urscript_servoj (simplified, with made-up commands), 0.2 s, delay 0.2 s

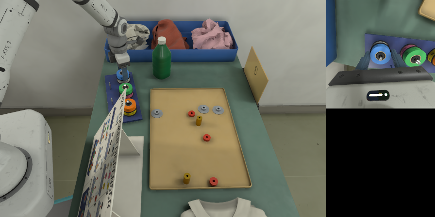R joints -45 48 95 0 37 40, 466 411 51, 0 0 -100, 10 -100 0, 57. Torso joints 489. Base. Camera 365 -398 720, 22 62 -75, 95 -32 1
servoj([-0.7913, 0.8436, 1.6513, -0.0009, 0.6440, 0.6934])
rq_move(123)
set_torso([0.489])
set_base([0.000, 0.000, 0.0000])

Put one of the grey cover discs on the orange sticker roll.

servoj([-0.7912, 0.8375, 1.6536, -0.0012, 0.6465, 0.6930])
rq_move(98)
